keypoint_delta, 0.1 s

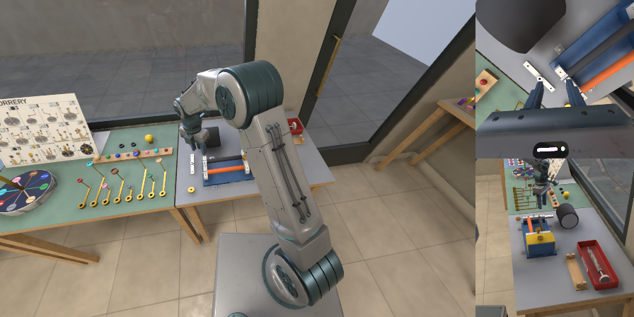R -170 582 507, 0 100 -1, 90 -1 -44, 42. Base. Camera 695, 0 79 62, 100 0 0

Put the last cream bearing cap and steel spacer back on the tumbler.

R462531503491500477504501523 B500500500
